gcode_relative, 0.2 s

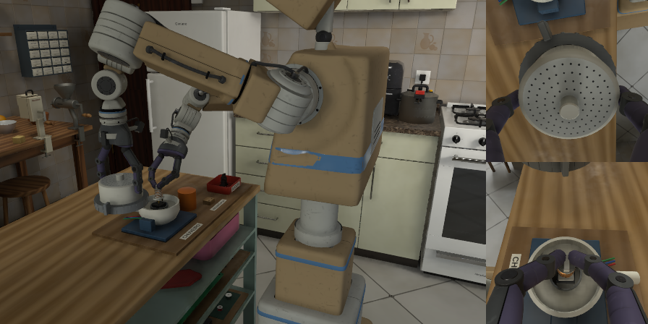R 450 90 137, 0 74 -67, 100 0 0, 0, tips 0 -9 145, 0 8 146. L 429 266 206, 0 0 -100, -99 10 0, 94, tips 0 58 146, 0 -53 147. Base. Camera -201 970 562, 38 -87 -32, -92 -40 0

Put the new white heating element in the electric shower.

T1 G91 G1 X-0.2 Y0.3 Z-1.2 A-0.3 B0.0 C-0.3 S0.0
T2 G91 G1 X0.0 Y0.0 Z0.0 A0.0 B0.0 C0.0 S78.7
